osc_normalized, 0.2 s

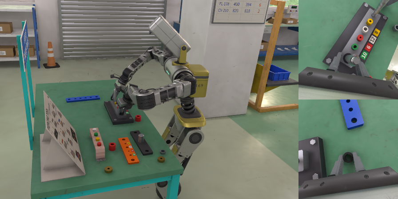R 430 -316 18, 49 9 -87, 19 -98 0, 29. L 389 11 63, 25 -43 -87, -86 -51 0, 40. Base. Camera 505 1632 861, -16 -90 -40, -99 15 6

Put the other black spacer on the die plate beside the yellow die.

[-0.002, 0.008, 0.045, 0.000, 0.000, 0.000, 1.00, 0.001, 0.000, 0.051, 0.000, 0.000, 0.000, 0.26, 0.000, 0.000, 0.000]
